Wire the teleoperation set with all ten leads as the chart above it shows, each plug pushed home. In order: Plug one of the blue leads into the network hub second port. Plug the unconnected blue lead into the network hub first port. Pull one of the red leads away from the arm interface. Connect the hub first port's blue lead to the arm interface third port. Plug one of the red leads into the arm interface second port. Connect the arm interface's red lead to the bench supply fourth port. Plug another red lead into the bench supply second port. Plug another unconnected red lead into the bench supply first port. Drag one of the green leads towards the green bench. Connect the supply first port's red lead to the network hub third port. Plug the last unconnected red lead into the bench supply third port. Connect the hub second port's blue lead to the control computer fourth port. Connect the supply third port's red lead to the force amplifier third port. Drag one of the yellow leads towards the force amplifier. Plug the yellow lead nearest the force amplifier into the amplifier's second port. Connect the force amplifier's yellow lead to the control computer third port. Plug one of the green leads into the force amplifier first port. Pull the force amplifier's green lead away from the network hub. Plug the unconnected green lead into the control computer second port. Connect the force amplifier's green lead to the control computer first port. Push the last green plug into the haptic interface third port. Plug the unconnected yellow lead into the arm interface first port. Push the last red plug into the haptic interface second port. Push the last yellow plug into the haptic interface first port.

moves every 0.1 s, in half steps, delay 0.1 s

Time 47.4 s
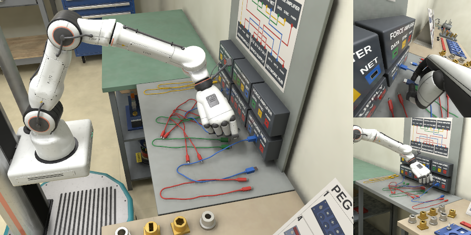C538 R543680456534593511521503402001t524551654i526582657m509564588r486561579l469560571e412588474

R524500505501518502500
R531502506498514501500t502512495l500500501
R528498505t503515494i503485492r500500501
R521496504t503517492i504483490
R514498503t503520490i504481488
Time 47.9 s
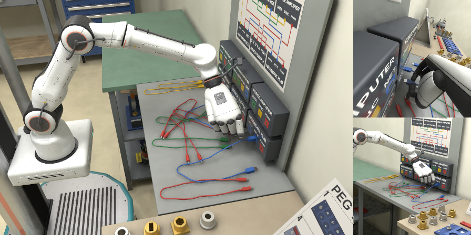C538 R550680457534594507512503401001t524551654i526582657m509564589r486561579l468560572e420593475

R510500502t503519491r500500499l501500500
R507498501t502514494i499485491m500500499r500501498l501500499
R506496499t502510496i498489494
R507498501t503513494i500486492r500501499
Rt503511495i502488493
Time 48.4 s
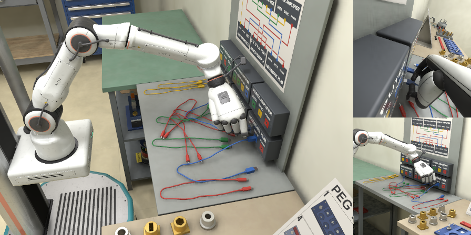C538 R553680457534594507512503401000t523551654i525582657m509564588r486562578l468560571e422594476

Rt504513494i503486492m500500501r499500501l501500501
Rt504516493i504484491
Rt504518491i504482489
R502498499t504522489i503478487
R504498500502500499500t504524487i502477485
